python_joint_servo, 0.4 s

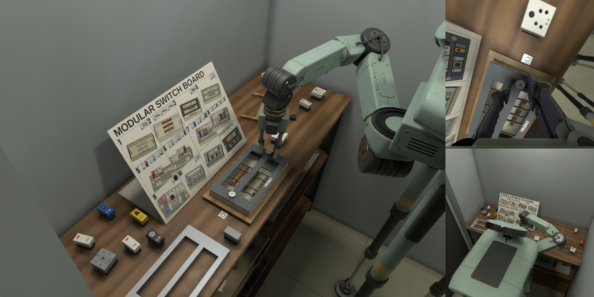R joints 65 110 -72 136 -64 88 140, 532 47 866, 0 0 -100, -92 -40 0, 31. Torso joints 560. Base. Camera 235 741 1566, 41 -60 -69, -82 -57 1
arm.servo_j([1.132, 1.918, -1.261, 2.367, -1.110, 1.529, 2.442])
arm.gripper.move(0.031)
torso.move(0.560)
base.move(0.000, 0.000, 0.000)

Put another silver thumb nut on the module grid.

arm.servo_j([1.076, 1.766, -1.214, 2.368, -1.177, 1.672, 1.680])
torso.move(0.562)
